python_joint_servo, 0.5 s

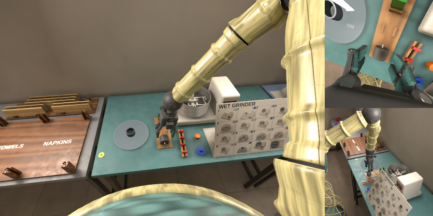R joints 126 18 28 124 -75 -25 76, 574 -75 951, -1 14 -99, 2 -99 -14, 68. Torso joints 765. Base. Camera 130 -10 1614, 69 -8 -72, -12 -99 0
arm.servo_j([2.195, 0.313, 0.484, 2.165, -1.304, -0.443, 1.321])
arm.gripper.move(0.068)
torso.move(0.765)
base.move(0.000, 0.000, 0.000)

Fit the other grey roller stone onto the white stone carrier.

arm.servo_j([2.156, 0.269, 0.449, 2.148, -1.364, -0.385, 1.379])
